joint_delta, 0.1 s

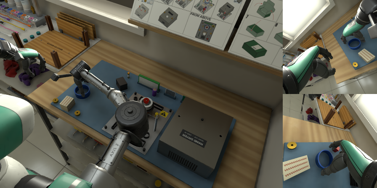R joints 107 11 -98 77 77 -52 34, 593 113 57, 0 0 -100, 77 63 0, 88, tips 15 -5 125, 24 99 126, 6 98 125, -10 40 66, -22 39 60. L joints 145 73 -119 117 86 -65 35, 518 268 170, -1 -1 -100, -99 16 0, 34, tips 15 -22 124, 24 -71 125, 6 -72 126, -10 -40 66, -22 -39 59. Torso joints 186. Base. Camera 20 -381 811, 63 20 -75, 34 -94 4

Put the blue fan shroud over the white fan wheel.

R489501495501488508505499t500500500i500499500m500500500r500500500l500500500 Lt500500500i500500500m500500500r500500499l500500500 B500500500
